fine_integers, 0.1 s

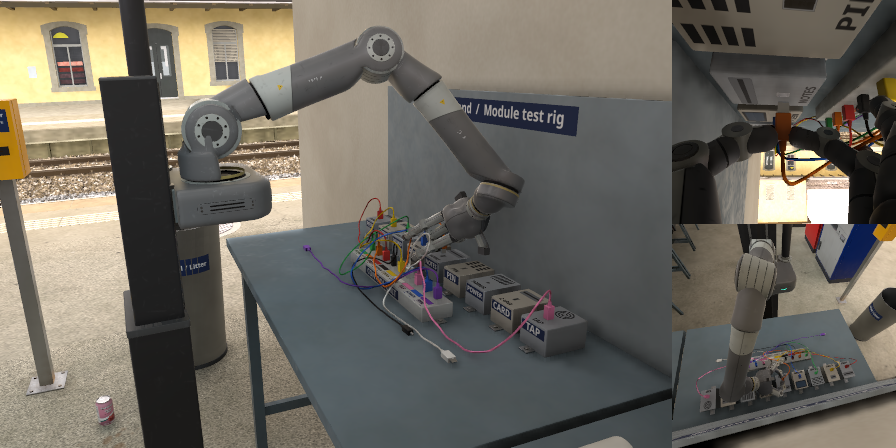R 631 -20 102, -2 75 -66, -100 -1 3, 9, tips 0 -18 157, 30 95 176, 0 14 160, -30 94 176. Base. Camera -128 -1163 554, 36 89 -28, 93 -38 -3
63074,-1987,10183,-17222,17359,8070,889,0,-1794,15672,3034,9465,17608,0,1425,16036,-3035,9386,17624,0,0,0

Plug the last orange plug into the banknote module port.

63052,-1974,10159,-17221,17382,8052,0,0,-495,15019,3034,8911,17859,0,-924,14582,-3034,8853,17874,-15,0,1
